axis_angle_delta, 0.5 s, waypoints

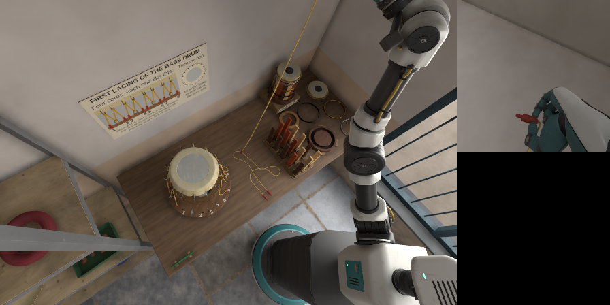R 385 -573 1128, 81 -48 -34, 30 -17 94, 2, tips 18 34 106, 19 58 108, 6 44 64, -10 43 56, -22 42 51. Base. Camera 529 -37 1405, 1 -38 -92, -99 -10 3

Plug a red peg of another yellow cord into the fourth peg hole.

gripper: 0.0; thumb: 0.1 0.4 -0.2; index: 0.1 -0.5 -0.2; middle: 0.0 0.0 0.0; ring: 0.0 0.0 0.0; little: 0.0 0.0 0.0
